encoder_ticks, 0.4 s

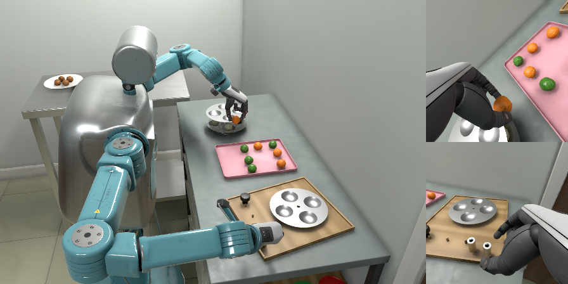R joints 104 106 -95 112 125 -46 2, 430 -407 80, 0 62 -79, 100 0 0, 26, tips 15 18 124, 15 75 126, 6 43 75. L joints 109 50 -84 127 67 -89 76, 494 174 109, -7 0 -100, -100 0 7, 16, tips 15 -25 124, 15 -68 126, 6 -44 65. Torso joints 194. Base. Camera 211 -1045 793, 13 83 -54, 99 -16 -2
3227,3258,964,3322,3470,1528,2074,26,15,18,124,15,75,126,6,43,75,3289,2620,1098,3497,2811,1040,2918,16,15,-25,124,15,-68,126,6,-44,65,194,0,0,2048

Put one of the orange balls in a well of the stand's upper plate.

3225,3256,960,3321,3470,1532,2071,26,15,18,124,15,75,126,6,43,74,3305,2755,1121,3381,2858,1118,2677,1,15,-32,123,16,-61,124,6,-44,65,196,0,0,2048
